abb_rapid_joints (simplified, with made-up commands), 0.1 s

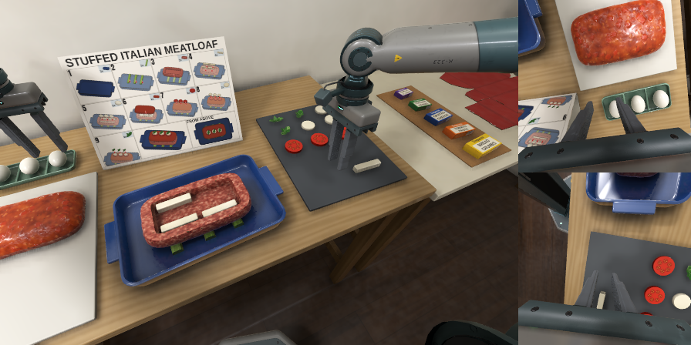R joints 105 49 -110 112 -78 83 -44, 529 -276 85, -13 -3 -99, 96 24 -13, 31. L joints 106 53 -114 80 -78 81 33, 667 458 99, 0 0 -100, -17 99 0, 54. Torso joints 683. Base. Head -9 49. Camera 132 -11 544, 64 -10 -76, -15 -99 0
T_ROB_R: MoveAbsJ [105.4,48.9,-110.2,112.1,-78.3,83.2,-43.9], v10, fine, tool0;
T_ROB_R: g_MoveTo 31.0;
T_ROB_L: MoveAbsJ [106.2,52.9,-113.8,79.5,-78.3,81.2,33.2], v10, fine, tool0;
T_ROB_L: g_MoveTo 53.8;
Set_torso [683.0];
Set_base [0.0,0.0,0.0];
Set_head [-8.6,49.5];

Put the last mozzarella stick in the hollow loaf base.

T_ROB_R: MoveAbsJ [105.6,57.7,-111.6,111.0,-83.5,81.4,-51.8], v400, fine, tool0;
